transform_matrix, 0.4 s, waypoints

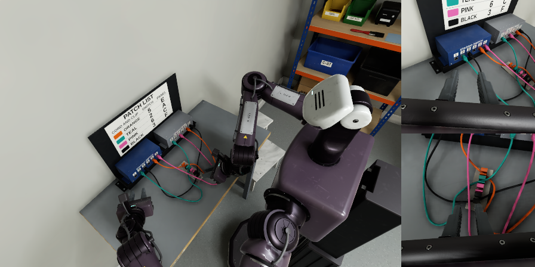R 410 72 96, 68 21 -70, 30 -95 0, 22. L 527 334 196, 67 -56 -49, -64 -77 1, 31. Base. Camera 83 458 965, 43 -49 -76, -79 -61 -6
right matrix: 0.668 0.301 0.680 0.410 0.215 -0.953 0.211 0.072 0.712 0.005 -0.702 0.096; gripper: 0.022
left matrix: 0.382 -0.636 0.670 0.527 -0.309 -0.771 -0.557 0.334 0.871 0.005 -0.491 0.196; gripper: 0.031
base: 0.000 0.000 0.000

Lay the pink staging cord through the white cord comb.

right matrix: 0.674 0.295 0.677 0.410 0.211 -0.956 0.206 0.072 0.708 0.004 -0.707 0.096
left matrix: 0.243 -0.799 0.551 0.491 -0.321 -0.602 -0.731 0.402 0.915 0.001 -0.402 0.226
